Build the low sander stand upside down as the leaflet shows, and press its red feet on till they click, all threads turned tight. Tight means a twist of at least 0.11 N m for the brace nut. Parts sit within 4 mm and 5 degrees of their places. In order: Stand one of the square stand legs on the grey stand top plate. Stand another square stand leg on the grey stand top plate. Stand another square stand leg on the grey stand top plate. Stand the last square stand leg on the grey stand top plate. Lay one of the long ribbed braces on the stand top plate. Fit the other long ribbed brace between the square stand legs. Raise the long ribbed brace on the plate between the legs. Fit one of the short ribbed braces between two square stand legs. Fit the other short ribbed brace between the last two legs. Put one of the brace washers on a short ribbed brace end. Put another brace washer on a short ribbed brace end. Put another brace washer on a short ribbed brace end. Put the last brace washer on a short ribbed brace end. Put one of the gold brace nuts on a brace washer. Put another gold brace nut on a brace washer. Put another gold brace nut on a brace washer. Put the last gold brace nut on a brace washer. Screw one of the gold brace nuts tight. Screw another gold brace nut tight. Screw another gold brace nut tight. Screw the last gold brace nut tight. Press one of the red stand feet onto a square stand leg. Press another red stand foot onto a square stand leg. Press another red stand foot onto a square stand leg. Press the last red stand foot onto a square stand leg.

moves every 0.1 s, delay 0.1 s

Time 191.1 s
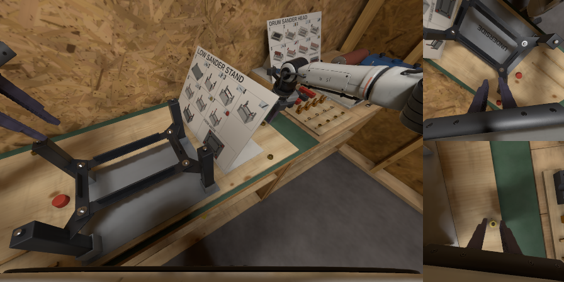C550 R561618379496598521598500521034e591533298 L416555307493597523473521406027e367521249 E500550

hold
R500500500500500500477
hold
hold
hold
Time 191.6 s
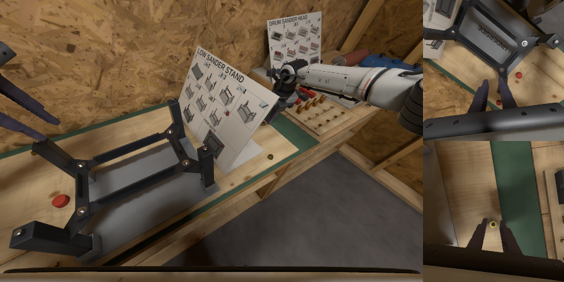C550 R561619379496598520598500521034e591533298 L416555307493597523473521406027e367521249 E500550

hold
hold
R500498501
R500493501500500500493
R500486500
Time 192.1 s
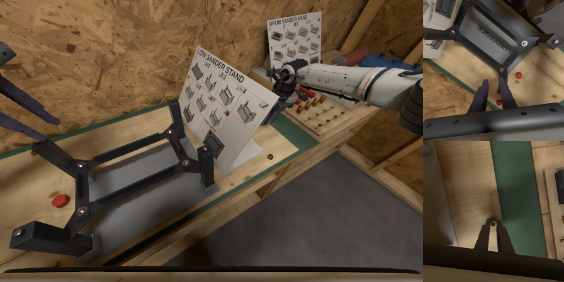C550 R561619379496598520598500521016e591533298 L416555307493597523473521406027e367521249 E500550

R500478499
R500475499
R500484500
hold
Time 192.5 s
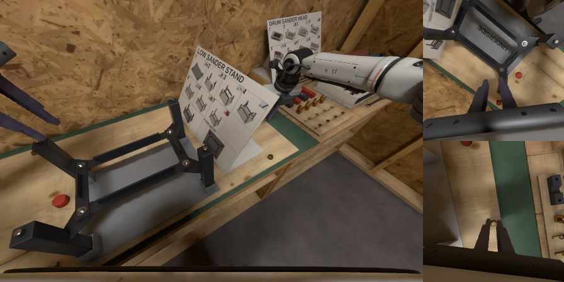C550 R561612379496598521598500521016e592529297 L416555307493597523473521406027e367521249 E500550

R500500500
hold
R500498500
R500491500
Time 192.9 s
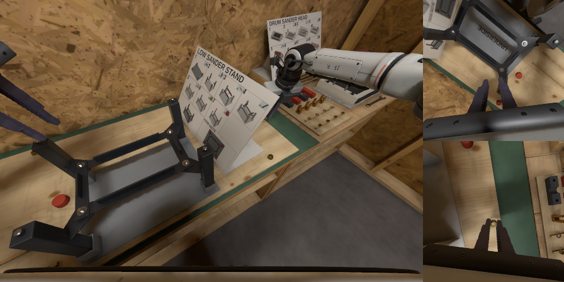C550 R561609379496598520598500521016e592528297 L416555307493597523473521406027e367521249 E500550

R499482500500499500500
R499474499500498500500
R498470498500498500500
R498468497499497500500
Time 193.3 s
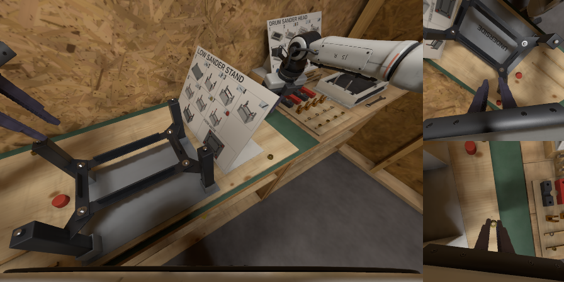C550 R560600379496598521597500523016e593525297 L416555307493597523473521406027e367521249 E500550

R497468497499497500500
R496468496500497500500
R495469494500497499500
R494469493499496499500
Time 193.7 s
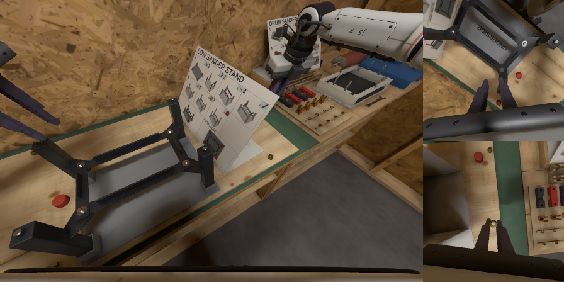C550 R559586377495598520596500527016e594518295 L416555307493597523473521406027e367521249 E500550

R492470493499496500500e497483497
R491471492499496500500
R491471490499495500500
R489472489500495500500
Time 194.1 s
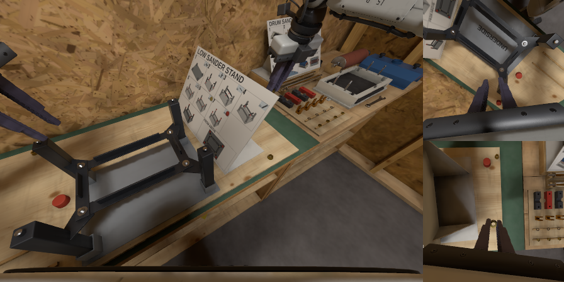C550 R555572373494598519594499533016e593511294 L416555307493597523473521406027e367521249 E500550

R487473488500495500500
R486474486499494500500
R485476485499494500500
R484478484499494500500
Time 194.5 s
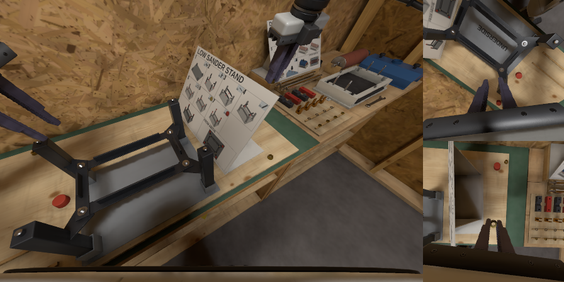C550 R550562368493598518591499540016e593506292 L416555307493597523473521406027e367521249 E500550

R482480482499493500500
R481481481500492500500
R480483480500492500500
R480486479499493500500
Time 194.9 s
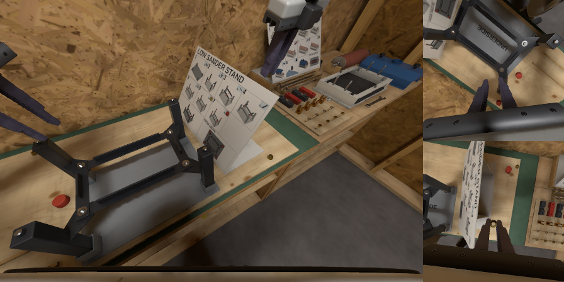C550 R541551360491598517586499551016e592501290 L416555307493597523473521406027e367521249 E500550

R479489479499492500500
R478490479499492500500
R477492477499492500500
R477495477500492500500e497492496
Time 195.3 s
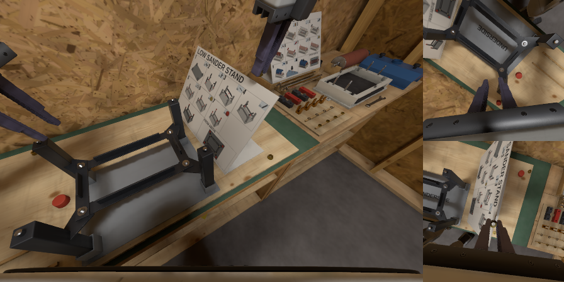C550 R532546350489598515579500561016e591498289 L416555307493597523473521406027e367521249 E500550

R477497477500492500500
R477499477499492501500
R477501477499491501500
R477503477500491500500
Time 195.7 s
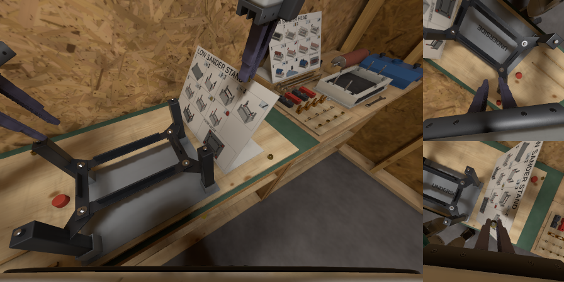C550 R521545340487598513571500571016e590495288 L416555307493597523473521406027e368521249 E500550

R477505478500492500500
R477507478500492501500
R478509478499492501500
R479510478499492501500
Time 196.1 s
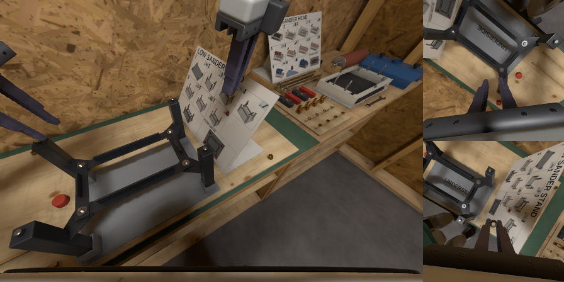C550 R511548330485598512561500579016e588494288 L416555307493597523473521406027e368521249 E500550

R479512479500492501500
R479515479500492500500
R480516480500492500500
R481518481500492501500
